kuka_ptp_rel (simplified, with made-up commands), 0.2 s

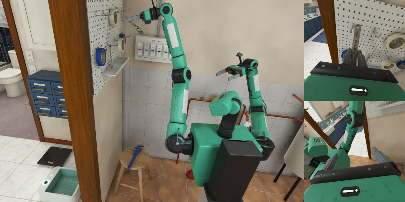R joints 94 23 -26 98 -48 84 0, 387 -57 1433, -33 88 -34, 94 31 -13, 110. L joints 139 -5 43 40 61 84 7, 423 548 1721, 11 95 -29, 99 -11 0, 20. Torso joints 568. Camera -734 441 1837, 87 -4 -48, -1 -100 8

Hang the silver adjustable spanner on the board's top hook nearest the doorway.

L: PTP_REL {A1 0.13, A2 -0.20, A3 0.59, A4 2.93, A5 0.41, A6 -0.86, A7 -2.88}
L: GRIP(0.4)
